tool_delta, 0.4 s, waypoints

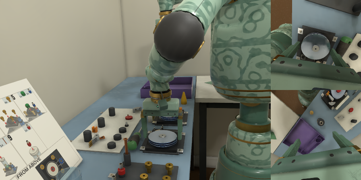R 153 85 1188, -1 100 -3, -75 -2 -66, 110. L 65 347 713, 0 100 0, -97 0 26, 103. Base. Camera 380, -2 25 97, 100 7 0

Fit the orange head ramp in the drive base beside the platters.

R500500500 L497512482500500492500 B500500500
